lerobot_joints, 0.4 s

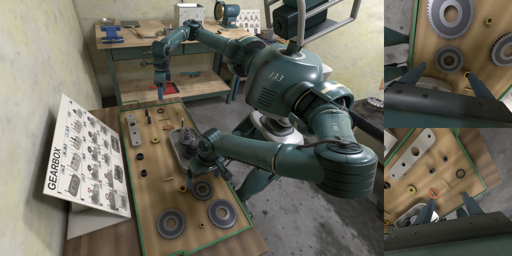R joints 106 57 -102 107 -82 88 -107, 443 -267 170, 0 0 -100, -42 -91 0, 66. L joints 110 41 -126 113 -84 63 -19, 411 180 73, 0 -1 -100, 100 9 0, 102. Torso joints 362. Base. Camera 622 505 676, -31 -67 -68, -93 36 7
{"right_j1.pos": 105.5, "right_j2.pos": 57.3, "right_j3.pos": -102.2, "right_j4.pos": 106.5, "right_j5.pos": -81.7, "right_j6.pos": 88.3, "right_j7.pos": -106.6, "right_grip.pos": 60, "left_j1.pos": 110.3, "left_j2.pos": 41.1, "left_j3.pos": -126.0, "left_j4.pos": 113.4, "left_j5.pos": -83.8, "left_j6.pos": 63.4, "left_j7.pos": -19.0, "left_grip.pos": 93, "t1.pos": 362.4, "forward.pos": 0.0, "left.pos": 0.0, "turn_left.pos": 0.0}

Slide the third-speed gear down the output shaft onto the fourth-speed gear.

{"right_j1.pos": 105.5, "right_j2.pos": 57.2, "right_j3.pos": -102.2, "right_j4.pos": 106.5, "right_j5.pos": -81.7, "right_j6.pos": 88.3, "right_j7.pos": -106.6, "right_grip.pos": 60, "left_j1.pos": 110.1, "left_j2.pos": 42.6, "left_j3.pos": -126.2, "left_j4.pos": 113.5, "left_j5.pos": -84.4, "left_j6.pos": 63.8, "left_j7.pos": -20.1, "left_grip.pos": 93, "t1.pos": 362.2, "forward.pos": -0.1, "left.pos": 0.1, "turn_left.pos": 0.0}
